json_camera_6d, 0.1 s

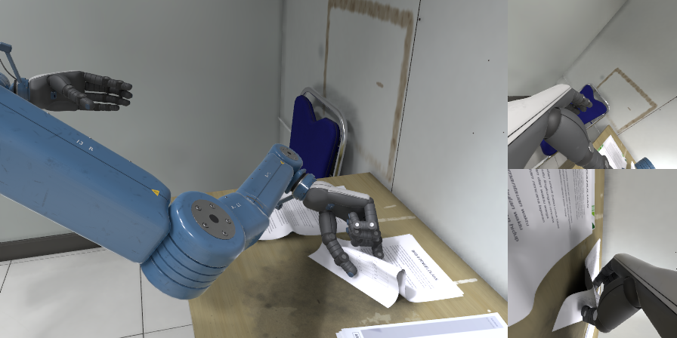R 231 202 962, 24 87 -42, 96 -14 25, 20, tips 21 38 175, 22 96 177, 9 62 94, -14 58 84, -30 58 76. L -375 -187 1171, 93 31 -20, -31 37 -87, 136, tips 21 15 175, 30 -148 177, 6 -149 178, -18 -150 173, -40 -147 146. Camera 1380, 0 -89 -45
{"right": {"position": [0.231, 0.202, 0.962], "rotation": [-0.161, 0.467, 0.870, 0.958, -0.139, 0.251], "gripper": 0.020, "thumb": [0.021, 0.038, 0.175], "index": [0.022, 0.096, 0.177], "middle": [0.009, 0.062, 0.094], "ring": [-0.014, 0.058, 0.084], "little": [-0.030, 0.058, 0.076]}, "left": {"position": [-0.375, -0.187, 1.171], "rotation": [0.196, -0.874, -0.445, -0.311, 0.375, -0.873], "gripper": 0.136, "thumb": [0.021, 0.015, 0.175], "index": [0.030, -0.148, 0.177], "middle": [0.006, -0.149, 0.178], "ring": [-0.018, -0.150, 0.173], "little": [-0.040, -0.147, 0.146]}}

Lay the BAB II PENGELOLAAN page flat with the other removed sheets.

{"right": {"position": [0.231, 0.202, 0.962], "rotation": [-0.169, 0.442, 0.881, 0.958, -0.137, 0.252], "gripper": 0.020, "thumb": [0.022, 0.037, 0.176], "index": [0.022, 0.096, 0.178], "middle": [0.009, 0.062, 0.098], "ring": [-0.015, 0.059, 0.086], "little": [-0.030, 0.057, 0.078]}, "left": {"position": [-0.375, -0.187, 1.171], "rotation": [0.195, -0.874, -0.445, -0.311, 0.375, -0.873], "gripper": 0.136, "thumb": [0.021, 0.015, 0.175], "index": [0.030, -0.148, 0.177], "middle": [0.006, -0.149, 0.178], "ring": [-0.018, -0.150, 0.173], "little": [-0.040, -0.147, 0.146]}}
